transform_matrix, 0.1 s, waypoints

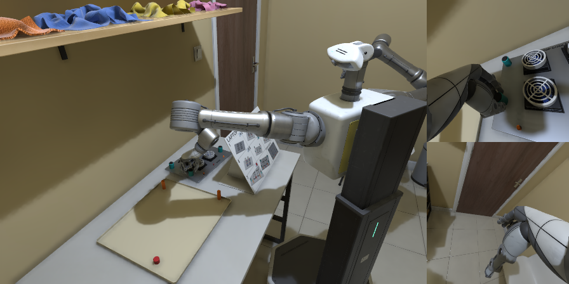R 427 -523 362, 0 0 -100, 100 0 0, 104, tips 9 -10 133, 25 112 135, 7 113 135, -11 113 131. L 495 494 41, 0 0 -100, -51 -86 0, 20, tips 15 -32 134, 26 -68 135, 7 -68 135, -11 -47 60. Base. Camera -539 856 819, 78 -38 -49, -46 -89 -5
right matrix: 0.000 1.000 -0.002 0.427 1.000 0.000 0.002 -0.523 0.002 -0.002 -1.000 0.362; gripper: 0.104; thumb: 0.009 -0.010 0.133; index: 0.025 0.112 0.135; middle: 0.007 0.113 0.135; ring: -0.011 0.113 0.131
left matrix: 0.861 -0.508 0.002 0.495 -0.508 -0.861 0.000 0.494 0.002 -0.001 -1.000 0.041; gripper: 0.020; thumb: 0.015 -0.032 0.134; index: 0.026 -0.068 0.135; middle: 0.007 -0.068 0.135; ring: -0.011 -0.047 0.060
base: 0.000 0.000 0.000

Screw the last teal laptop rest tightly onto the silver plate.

right matrix: 0.000 1.000 -0.001 0.427 1.000 0.000 0.001 -0.523 0.001 -0.001 -1.000 0.362
left matrix: 0.950 -0.313 0.000 0.494 -0.313 -0.950 0.000 0.494 0.000 0.000 -1.000 0.043; gripper: 0.025; thumb: 0.015 -0.028 0.134; index: 0.026 -0.071 0.135; middle: 0.007 -0.071 0.135
